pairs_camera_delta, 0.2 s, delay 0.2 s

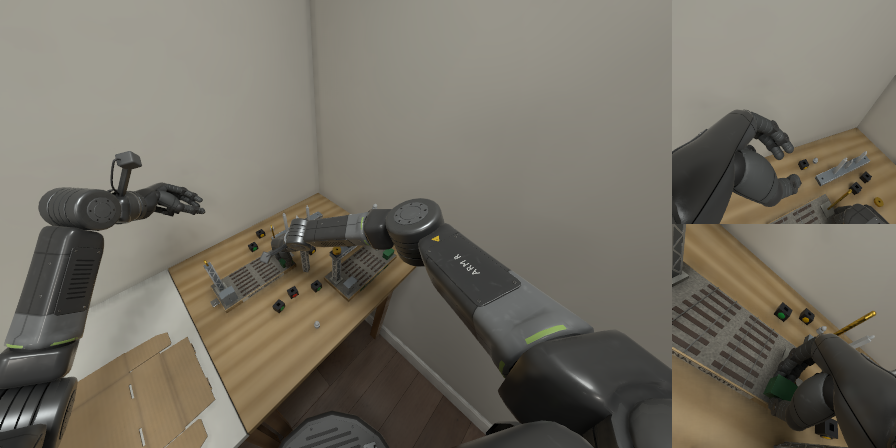R -175 127 781, -1 73 68, -69 -50 53, 17, tips 15 28 124, 22 60 125, 6 60 124, -10 43 56, -22 42 51. L -357 -47 589, 57 25 78, 58 55 -60, 26, tips 15 -26 124, 24 -67 125, 6 -67 125, -10 -40 66, -21 -39 60. Base. Head -14 41. Camera 660, 1 -74 -67

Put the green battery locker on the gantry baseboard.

R: position x=+1 y=+5 z=+6 rotation rx=-0.5 ry=+0.4 rz=-0.4 grip=-15 thumb thumb_x=+3 thumb_y=+21 thumb_z=-6 index index_x=-1 index_y=-10 index_z=-4 middle middle_x=+0 middle_y=-6 middle_z=-2 ring ring_x=+0 ring_y=-1 ring_z=+0 little little_x=+0 little_y=+0 little_z=+0 | L: position x=+0 y=+0 z=+0 grip=+1 thumb thumb_x=+0 thumb_y=+0 thumb_z=+0 index index_x=+0 index_y=+0 index_z=+0 middle middle_x=+0 middle_y=+0 middle_z=+0 ring ring_x=+0 ring_y=+0 ring_z=+0 little little_x=-1 little_y=+0 little_z=+0
